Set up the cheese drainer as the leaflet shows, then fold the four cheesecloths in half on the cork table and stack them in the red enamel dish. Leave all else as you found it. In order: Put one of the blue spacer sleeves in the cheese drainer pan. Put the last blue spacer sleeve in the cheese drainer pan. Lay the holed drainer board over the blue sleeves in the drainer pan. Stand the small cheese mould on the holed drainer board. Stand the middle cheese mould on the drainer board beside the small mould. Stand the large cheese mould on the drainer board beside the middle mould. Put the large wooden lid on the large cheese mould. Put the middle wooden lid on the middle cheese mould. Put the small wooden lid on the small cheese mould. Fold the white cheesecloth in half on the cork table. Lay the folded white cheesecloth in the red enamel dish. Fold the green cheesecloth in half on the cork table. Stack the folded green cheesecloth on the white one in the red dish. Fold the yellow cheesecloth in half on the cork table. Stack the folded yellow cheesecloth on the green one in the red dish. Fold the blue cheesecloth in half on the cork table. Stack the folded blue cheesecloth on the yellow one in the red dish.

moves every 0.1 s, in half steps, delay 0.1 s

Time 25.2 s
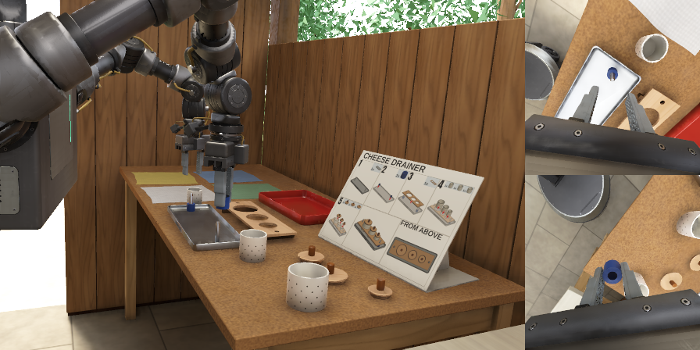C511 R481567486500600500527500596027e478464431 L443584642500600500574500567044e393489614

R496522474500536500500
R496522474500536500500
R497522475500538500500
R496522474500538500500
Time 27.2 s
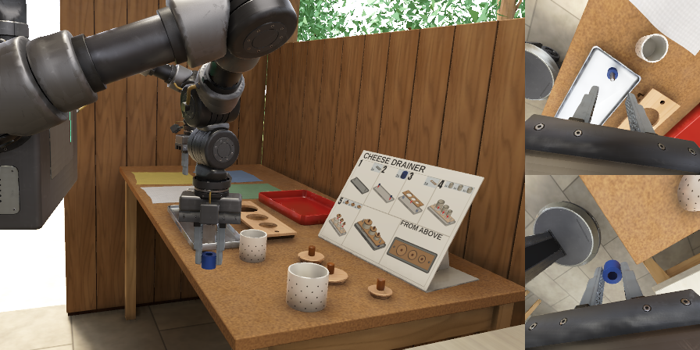C511 R477589461500600500600500502027e492481415 L443584642500600500574500567044e393489614

R500500500
hold
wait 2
L499500498499500498500
L497502497497500497500
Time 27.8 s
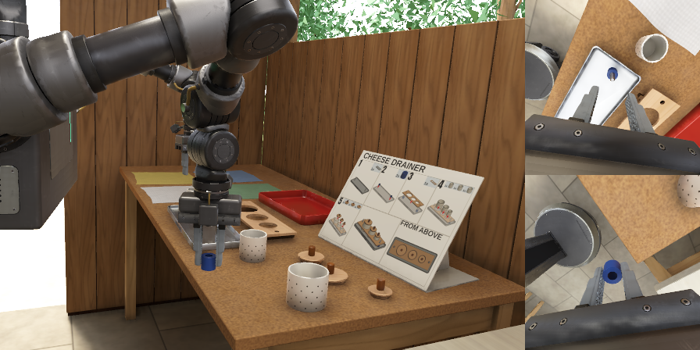C511 R477590461500600500600500501027e493481415 L443584642500600500574500567044e393489614

L494504496496502495500
L491506495493502494500
L492508490493504492500
L490510487491506488500
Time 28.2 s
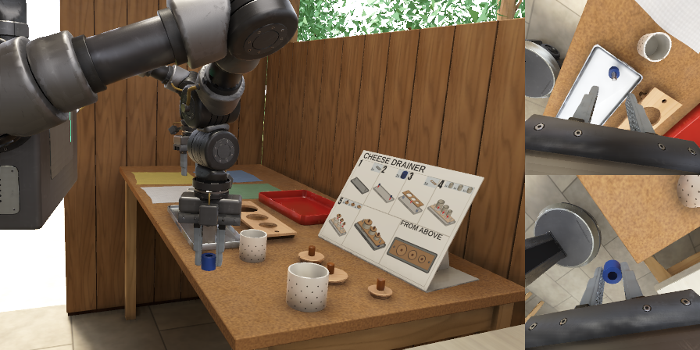C511 R477590461500600500600500501027e493481415 L442585641503600497575499567044e389490615

L491514482488508485500e458518508
L495518476485508484500
L498520468485510482500
L504524460482512477500
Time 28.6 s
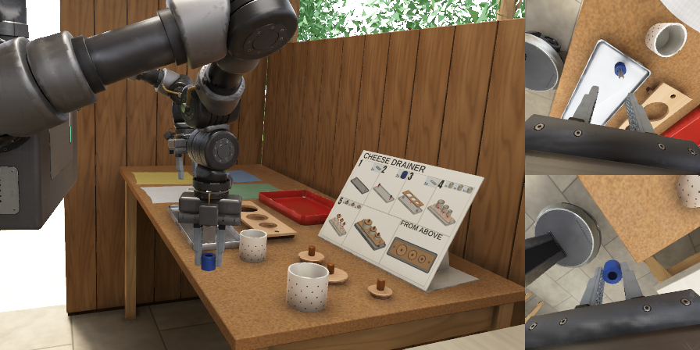C511 R477590461500600500600500501027e492481415 L440588638512599489578498563044e382494617

L511526451481514473500e443552509
L522528440480516471500
L532526427479520468500
L544524414477524464500
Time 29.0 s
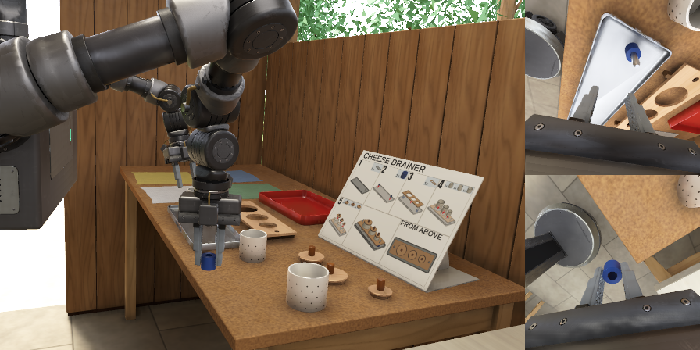C511 R477589461500600500600500501027e493481415 L442593628527593475582491556044e371504619

L558518402478526459500
L567510392479528457500e486590497
L578500381477528453500e498596494
L589492375477530453500e517604489
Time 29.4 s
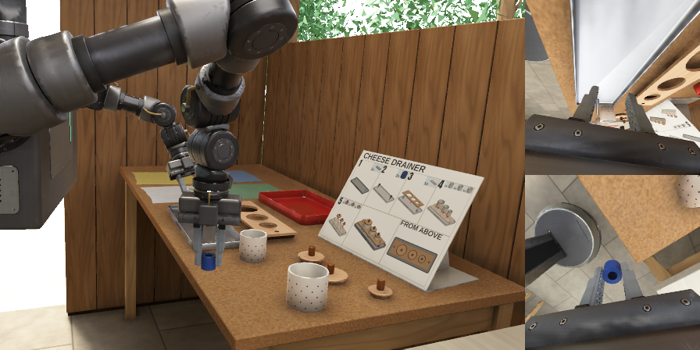C511 R477590461500600500600500501027e493481415 L453597609544578455587475543044e365522619

L592486372479530452500e536602488
L598484371482528455500e551598482
L597488376485522461500e567592478
L600494381487520466500e582584474
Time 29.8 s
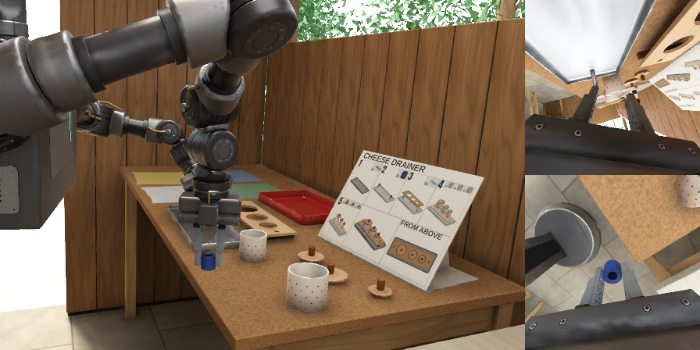C511 R477590461500600500600500501027e492481415 L471595583554553435583453530044e372543617

L600502383490518474500e597574468
L602508381494520479500e613558464
L599510373498522484500e623542458
L591508365504524488500e630526453
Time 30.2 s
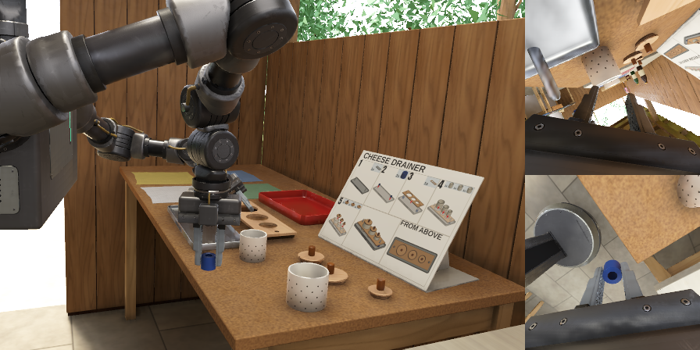C511 R477589461500600500600500501027e492481415 L492594558553537423576439523044e392558610

L584502358510528487500e634508447
L573500353516532487500e636490442
L563496353520534486500e635472439
L548494359526536485500e630456436
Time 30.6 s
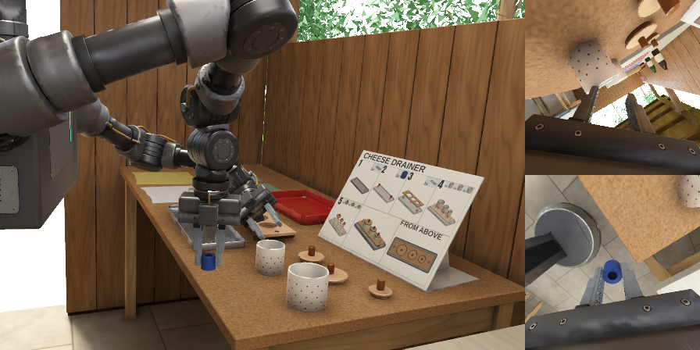C511 R477590461500600500600500501027e493481415 L508595533542536417573432507044e420561600

L533494369531540486500e624438432
L517498384535542486500e613430428
L505504403540542487500e600420426
L494512425544544487500e590412424
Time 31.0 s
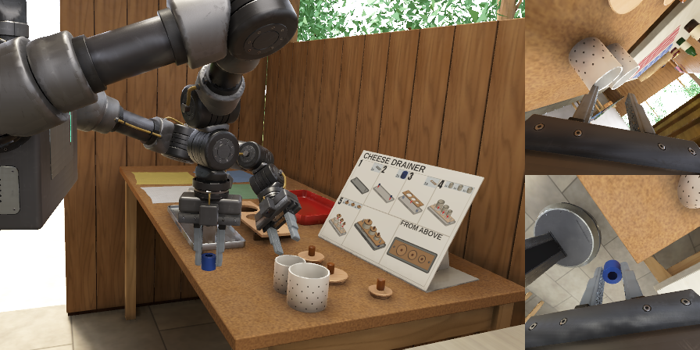C511 R477590461500600500600500501027e492481415 L517594503520551416561426470044e445549586

L489516451547544488500e578406424
L486520475548540490500e564408428
L486520497548536492500e550412431
L491516514549532494500e543418429
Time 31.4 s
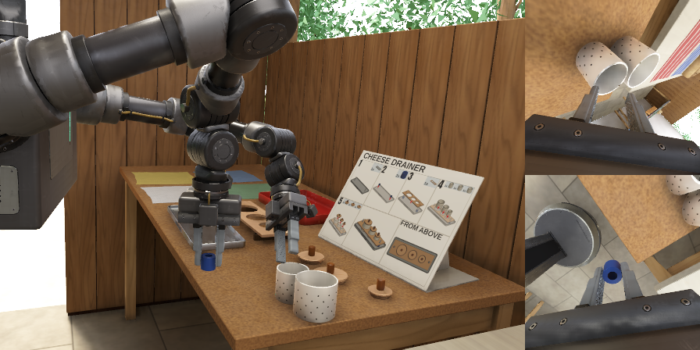C511 R477590461500600500600500501027e493481415 L516596491503574433540437433043e461531571

L497510531547530494500e533422431
L506500543545526493500e524422435
L512488547540520493500e516428442
L513480549538516492500e510434449
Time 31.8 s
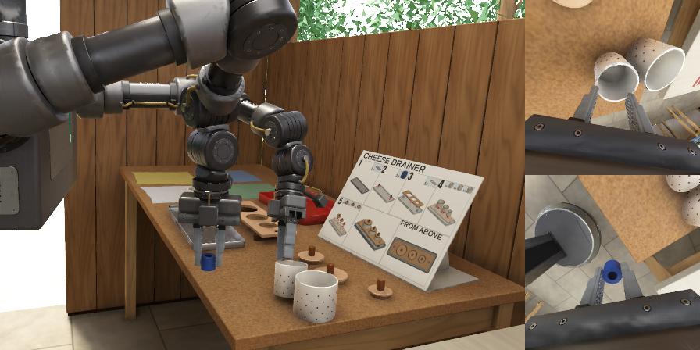C511 R477590461500600500600500501027e492481415 L515598497495592461520463409044e468514557

L513476549536514492500e506440450
L515472548532512494500
L515472544528510495500
L514476535522506496500
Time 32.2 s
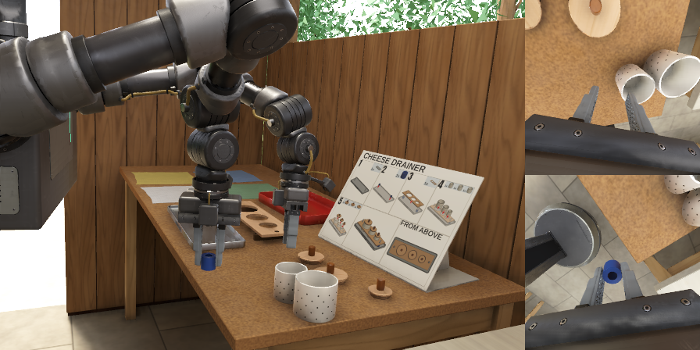C511 R477589461500600500600500501027e492481415 L518593507497599485509486401044e469502547

L511478528517504495500
L508484520512504497500
L503490512508502499500e499482486
hold
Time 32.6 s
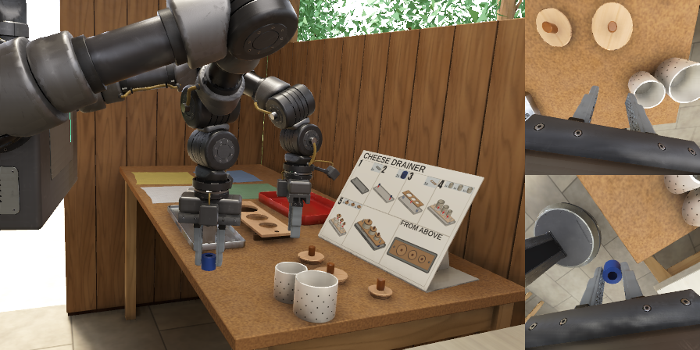C511 R477590461500600500600500501027e492481415 L520589513500600498505498400044e469497543

L500498500
hold
hold
B500500501
B500500506
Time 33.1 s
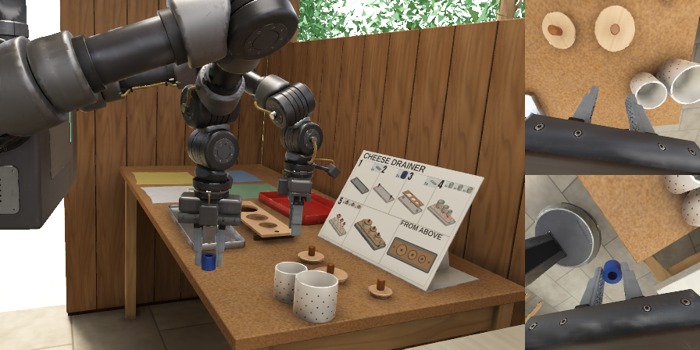C511 R477590461500600500600500501027e493481415 L521588514500600500505500400044e469495542

B501500513
B501500521
L500500504 B501500529
B501500536
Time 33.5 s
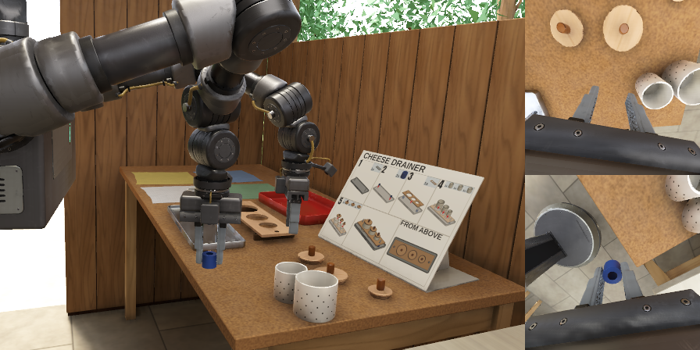C511 R477590464500600500600500504027e494481419 L519588518500600500508500400044e467495545

B501500541
L498500501 B502500548
R499500503 B502500554
B502500559
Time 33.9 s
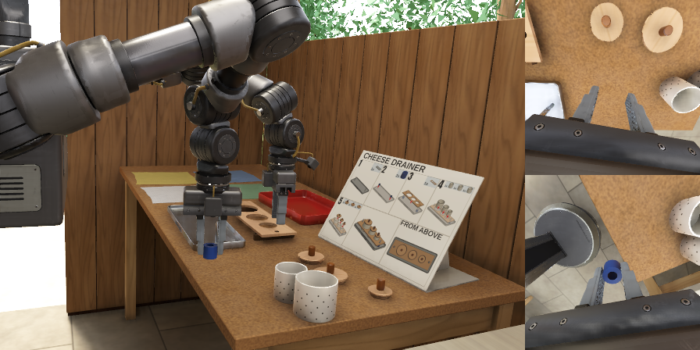C511 R476590477500600500599500517027e499481435 L510588537500600500521500402044e455495556

B502500564
B503500569
B503500572
L498500501 B503500575
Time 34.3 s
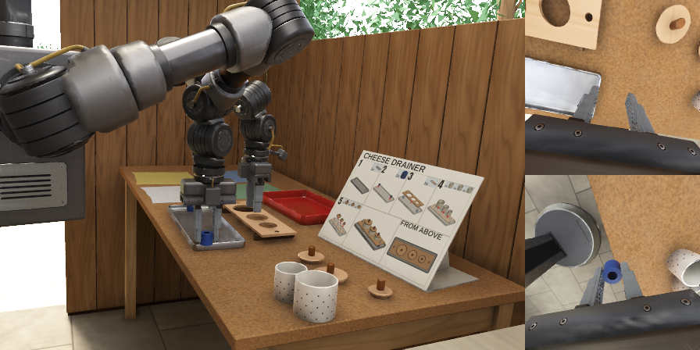C511 R471590497500600500593500536027e502481460 L493588562500600500539500408044e436495570

B503500578
B503500581
B503500581
B503500583
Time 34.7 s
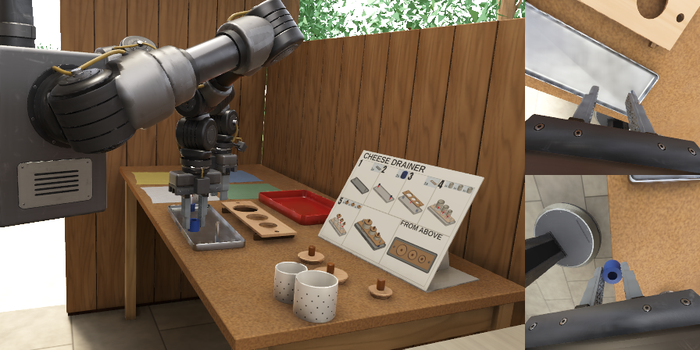C511 R460590519500600500582500557027e499481490 L467588587500600500560500420044e408495582

B503500583
R500498500500498500500 B503500582
B503500581
B503500579
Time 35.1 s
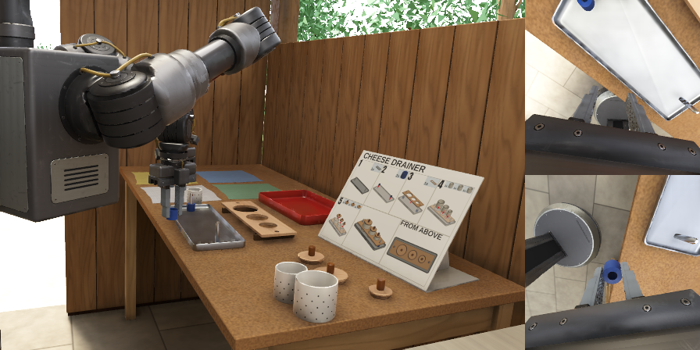C511 R443590539500600500565500576027e488481520 L432588606500600500578500438044e377495586

R499500498 B503500575
B503500574
B503500569
B502500565
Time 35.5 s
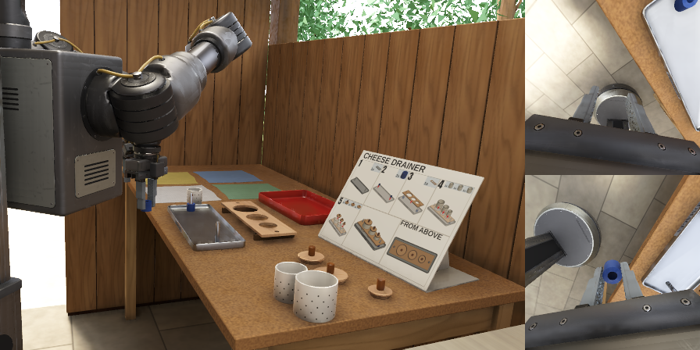C511 R424590553500600500545500589027e471481545 L397588616500600500591500458044e348495584

B502500559
L502498499 B502500554
B502500548
B502500542
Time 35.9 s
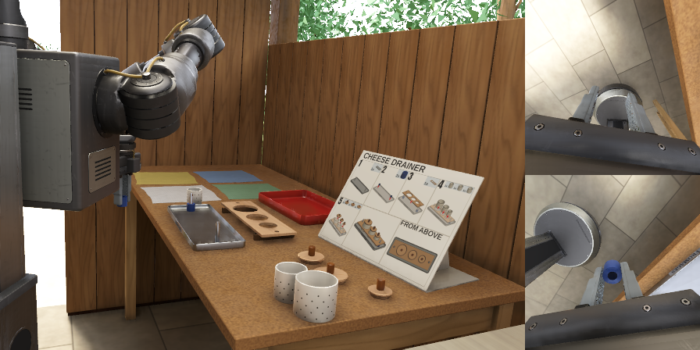C511 R406590560500600500528500596027e454481562 L368588617500600500597500475044e326495577

R502500499 L502500499 B502500536
B501500528
R502500499500502500500 B501500521
L504498499 B501500514
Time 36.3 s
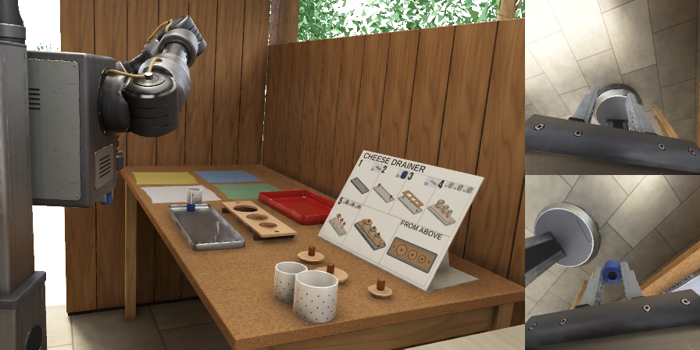C511 R395590564500600500517500599027e443481570 L351588616500600500599500486044e314495570

R504500499
B504500501
B515500500
B528500500
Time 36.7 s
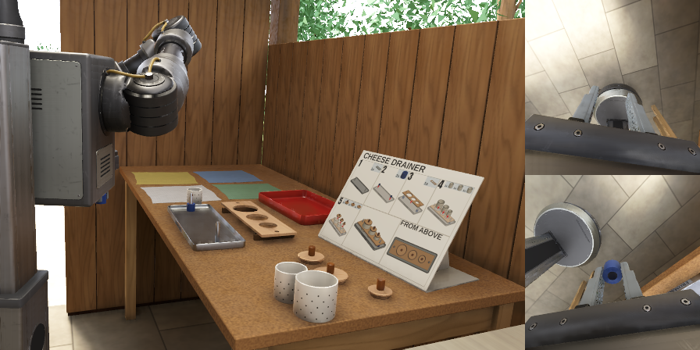C511 R393590564500600500515500599027e440481573 L347588615500600500599500489044e312495570

B540500500
B550500500
B556500501
B559500501
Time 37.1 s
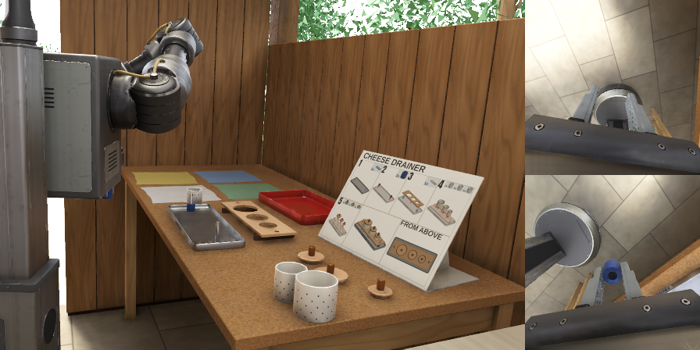C511 R392590581500600500515500599027e439481589 L347588632500600500599500489044e311495586

R499498498 L501498497 B560500500
B557500500
B551500500
B542500500
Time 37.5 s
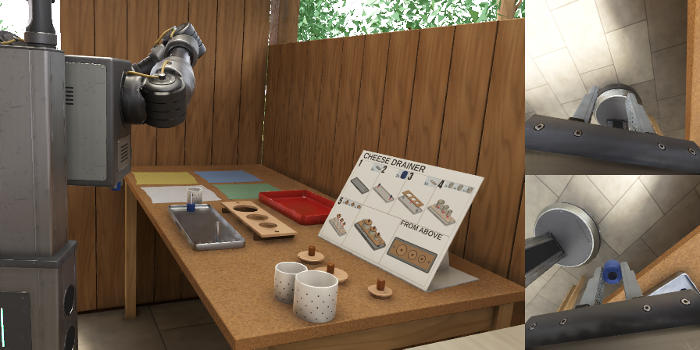C511 R390590607500600500515500599027e438481615 L345588658500600500599500489044e309495612

B530500500
B516500500
B505500498
B500500492
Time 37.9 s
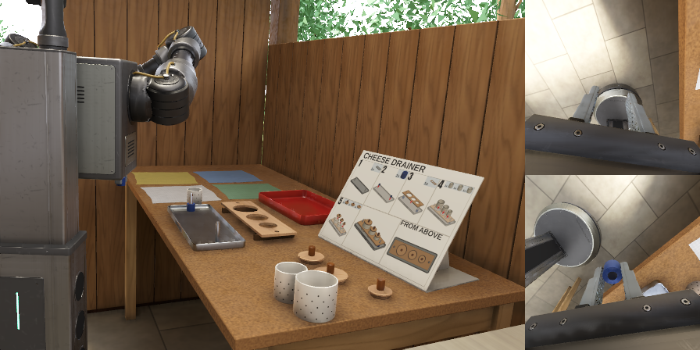C511 R389590622500600499515501599027e437481629 L344589673500600499599500489044e308495626

B500500483
B501500473
R503502503 L504502505 B502500465
R504500500 B502500457
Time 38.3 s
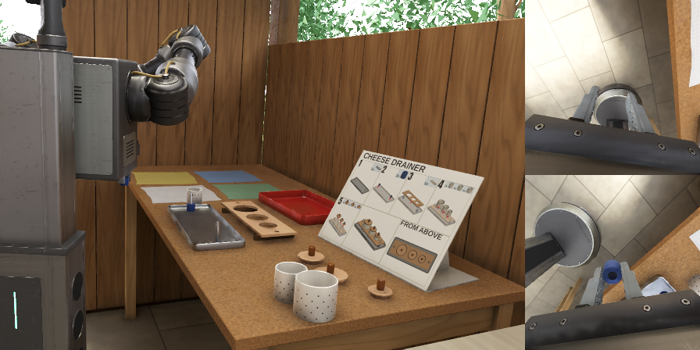C511 R394589620500600500520500598027e442481626 L351588673500600500599500484044e313495629

L504500499 B502500450
B502500443
B503500437
B503500432
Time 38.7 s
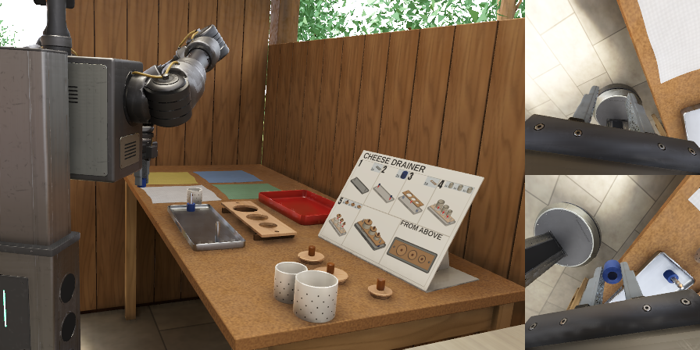C511 R407589618500600500532500595027e457481616 L371588676500600500596500472044e331495638

L503500501500502500500 B504500427
R502500499 B504500424
B504500420
B503500420
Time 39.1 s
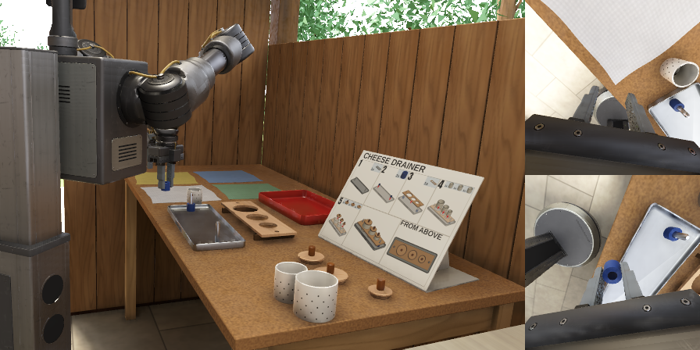C511 R430590610500600500554500584027e477481598 L410588675500600500586500449044e358495647

B504500420
B504500421
B504500421
B503500425
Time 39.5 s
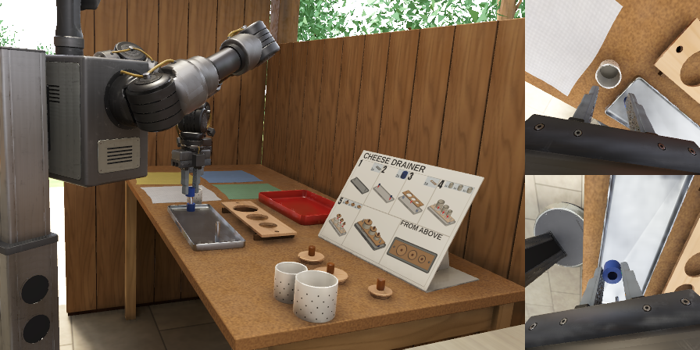C511 R450590595500600500573500568027e493481572 L447588664500600500570500429044e390495649

B503500428
B503500433
B503500437
L498500501 B503500444
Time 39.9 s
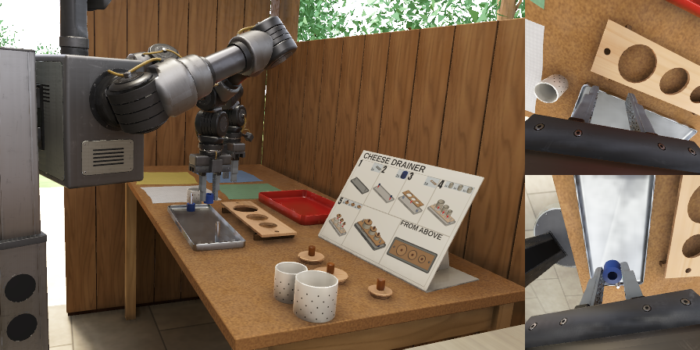C511 R465590579500600500586500551027e501481547 L477588646500600500553500415044e418495644

B503500451
B502500459
L498498501 B502500467
L496498501 B501500476
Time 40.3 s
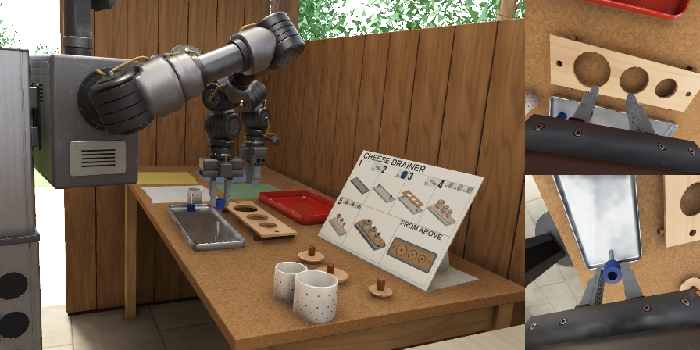C511 R473590565500600500593500537027e504481528 L495588630500600500539500408044e437495638

R499500503 B501500485
R497500503 L497500503500498500500
hold
hold
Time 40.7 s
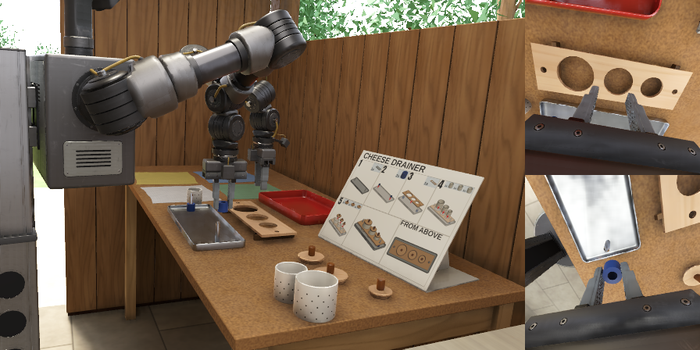C511 R475590561500600500595500532027e504481522 L500588624500600500535500406044e443495635

hold
hold
hold
R499502503
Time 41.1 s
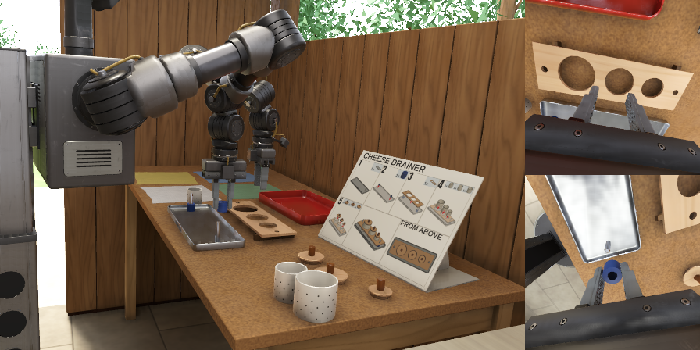C511 R475590561500600500595500532027e504481523 L500588625500600500536500407044e443495635

R496506506
R491510510
R490512513
R491514514
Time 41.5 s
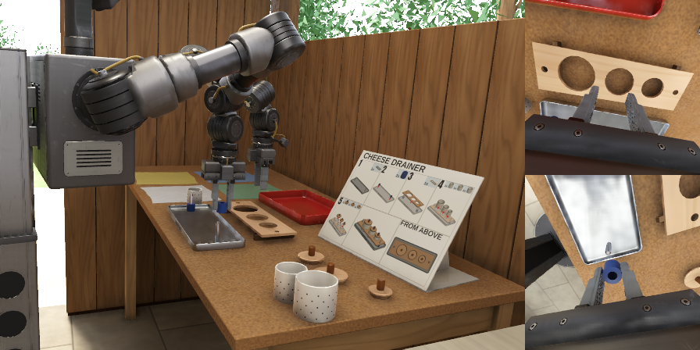C511 R474591562500600500595500532027e504482524 L500588625500600500536500407044e443495635

R491518514
R491522510
R494524507
R499526503
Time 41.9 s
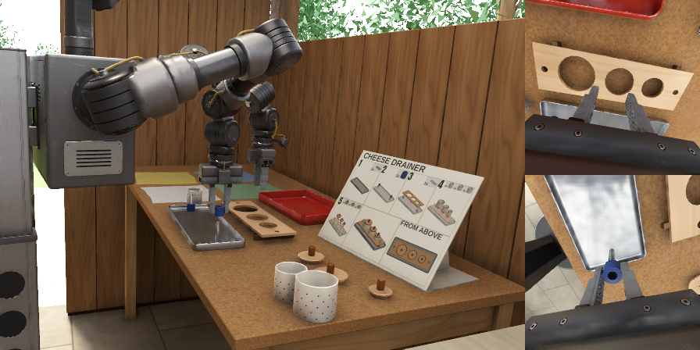C511 R472594565500600500595500532027e503486528 L500588625500600500536500407044e443495635

R500526500
R500524500
R500520500
R500514500
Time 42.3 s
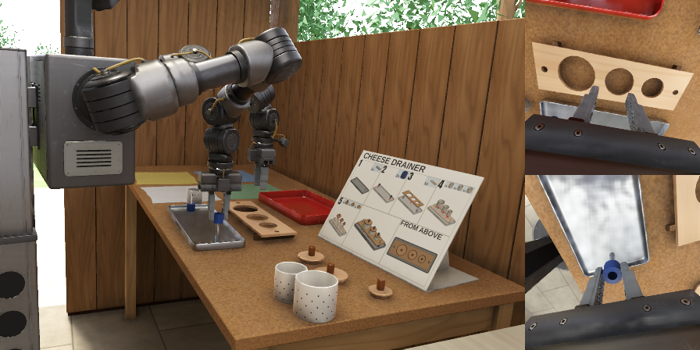C511 R472600565500600500595500532027e504490530 L500588625500600500536500407044e443495635

R500508500
R500504500
hold
hold
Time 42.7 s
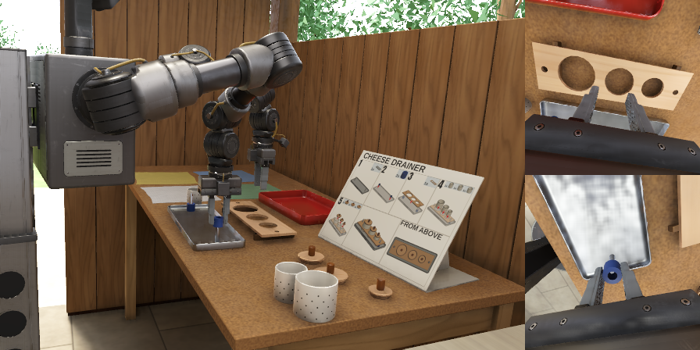C511 R472602565500600500595500532027e504492531 L500588625500600500536500407044e443495635

hold
R497504499
R497508499
R500514500
R500516500
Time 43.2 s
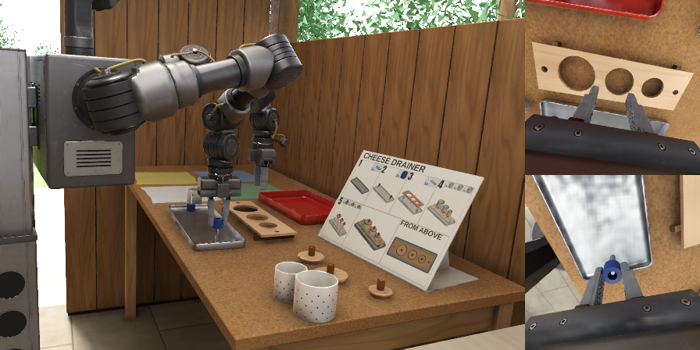C511 R472603565500600500595500532027e504493531 L500588625500600500536500407044e443495635

R500520500
R500522500
R500524500
R500524500
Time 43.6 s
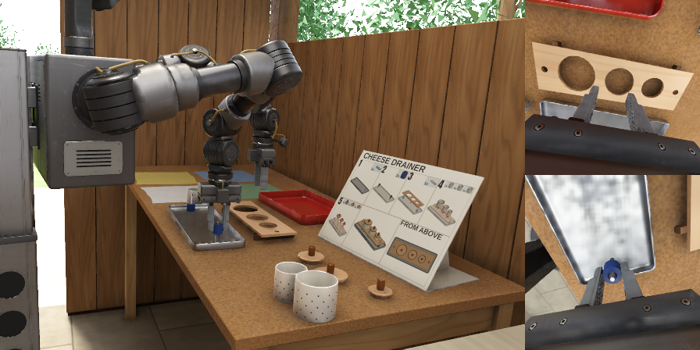C511 R472607565500600500595500532027e504497532 L500588625500600500536500407044e443495635

R500522500
R500522500
R500520500e497512508
R500516500
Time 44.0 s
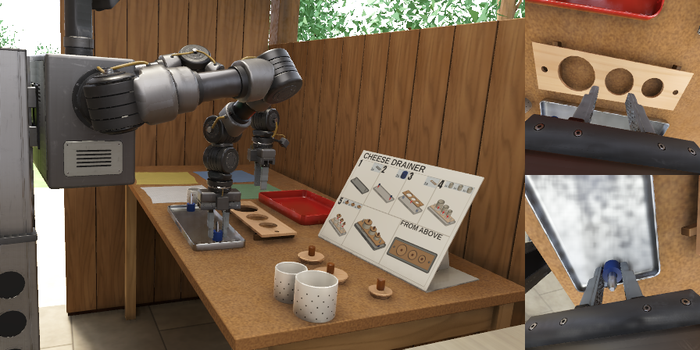C511 R472612565500600500595500532027e505501533 L500588625500600500536500407044e443495635

R499512498
R499508498
R500506500
hold
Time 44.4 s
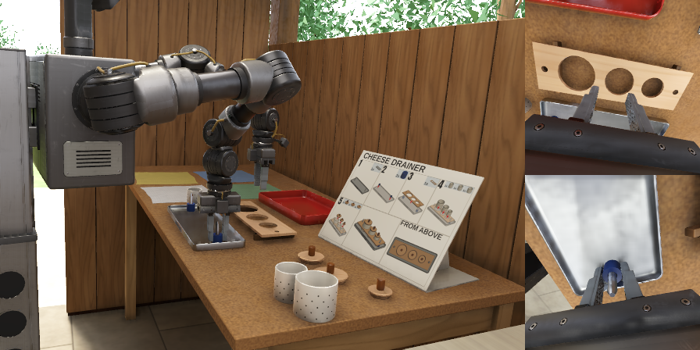C511 R472614565500600500595500532027e504502534 L500588625500600500536500407044e443495635

hold
R500504500500500500519
R500500500
hold
hold
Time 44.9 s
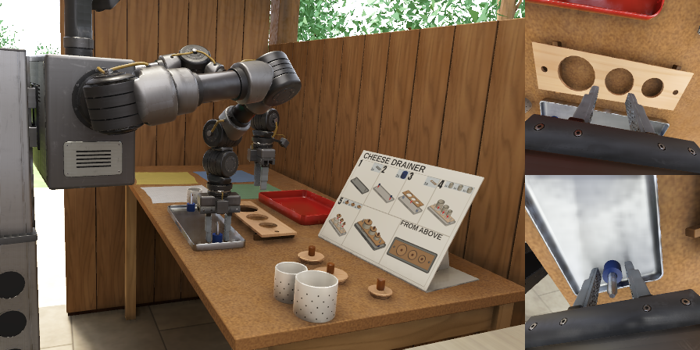C511 R472614565500600500595500532046e504503534 L500588625500600500536500407044e443495635

hold
R499484498 L498502501
R500468500 L497508503
R500446500 L493514505500498500500
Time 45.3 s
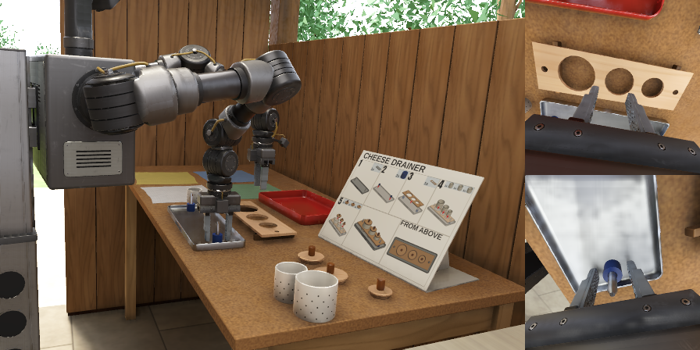C511 R472613565500600500595500532046e504502534 L500588625500600500536500407044e443495635

R501432497500500500504 L491518506500498500503
R506422489 L491520506
R514422475500500500507 L492520507500498500500
R529446452e515446440 L492522507
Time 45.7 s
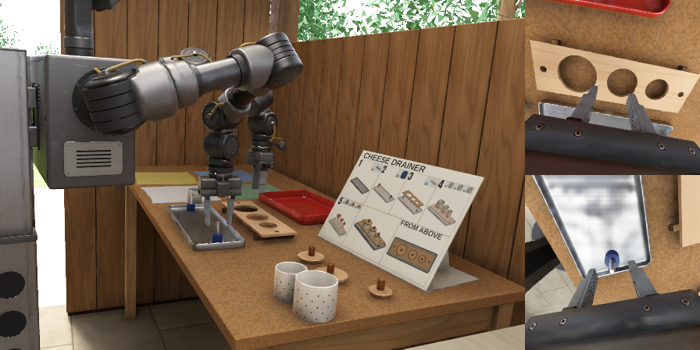C511 R472602565500600500595500532050e504491529 L499591626500600500536500407047e442497637

R542474432498498501506 L492524507500498500500
R548492421 L492524507500498500500
R550496418498498501506 L492524507500498500503
R551496418e540506399 L490522506500498500500
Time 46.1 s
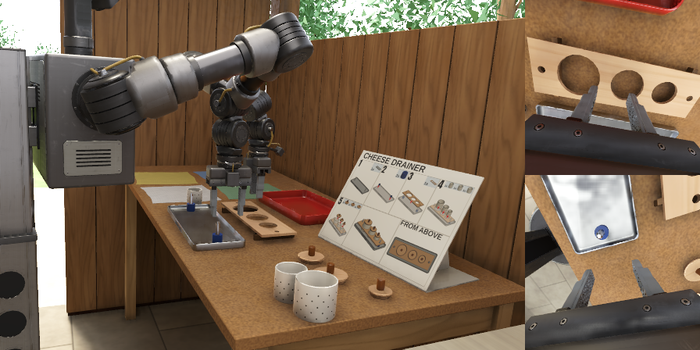C511 R480593552500600500594500533062e509483515 L497596628500600500538500407047e442500639

R550496420500498500506e538516393 L490522506
R550496418e532518389 L492524507
R550496418500500500506e526526385 L494524507500498500500
R551496418e516522382 L495526504
